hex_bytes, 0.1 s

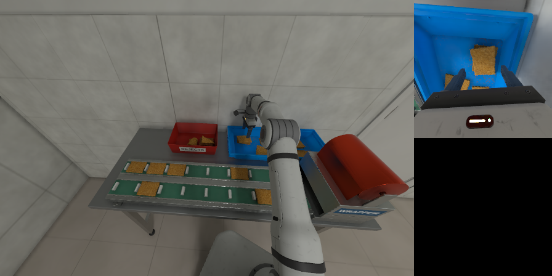R 256 596 686, 0 100 -1, -8 1 100, 82. Base. Head 29 44. Camera 686, 0 69 72, 100 0 0

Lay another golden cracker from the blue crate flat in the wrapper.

7FC8078988028007F7407800800800800800
